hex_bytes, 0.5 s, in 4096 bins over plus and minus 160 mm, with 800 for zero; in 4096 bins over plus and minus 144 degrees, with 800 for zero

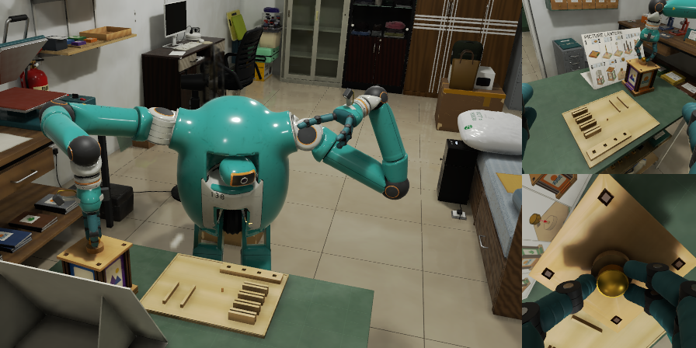R -395 679 1109, 1 100 -1, -35 1 94, 23, tips 0 -20 145, 12 21 146, -12 20 146. L 185 459 1343, -74 29 -61, -64 -2 77, 126, tips 0 75 145, 12 -74 147, -12 -74 147. Base. Camera 873, 2 40 92, 100 -4 0

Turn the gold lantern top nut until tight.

7DA81F7F28017FC476D2F8008008008008008008007F27F6800800800800800800000800800800800800800800800800800800800
